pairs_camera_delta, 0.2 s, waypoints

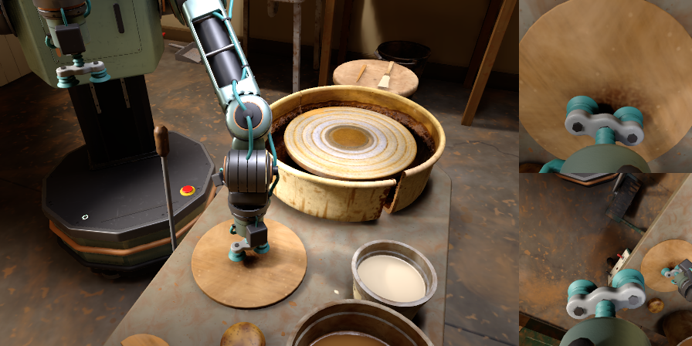R -281 -148 636, 1 79 62, 92 -24 30, 40. L -19 146 745, -1 79 61, 92 -23 32, 40. Camera 1069, -1 -79 -62

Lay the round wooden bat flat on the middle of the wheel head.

R: position x=+0 y=+0 z=+0 | L: position x=+1 y=+11 z=+10 rotation rx=-0.1 ry=+0.0 rz=-0.1 grip=-40
